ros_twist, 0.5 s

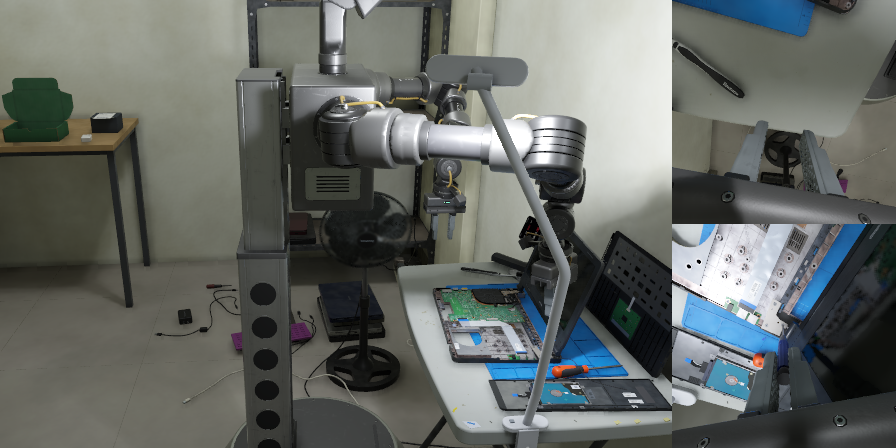R 524 -251 127, 7 -4 -100, 76 65 3, 11. L 372 216 115, 0 0 -100, -100 -5 0, 33. Base. Camera 0 -1473 803, 4 93 -36, 100 -4 1

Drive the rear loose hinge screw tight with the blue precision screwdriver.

right_twist: {linear: {x: -0.004, y: -0.001, z: 0.000}, angular: {x: 0.10, y: -0.05, z: -1.86}}
right_gripper: {position: 0.000}
left_twist: {linear: {x: 0.000, y: 0.000, z: 0.000}, angular: {x: 0.00, y: 0.00, z: 0.00}}
left_gripper: {position: 0.033}
cmd_vel: {linear: {x: 0.000, y: 0.000}, angular: {z: 0.000}}
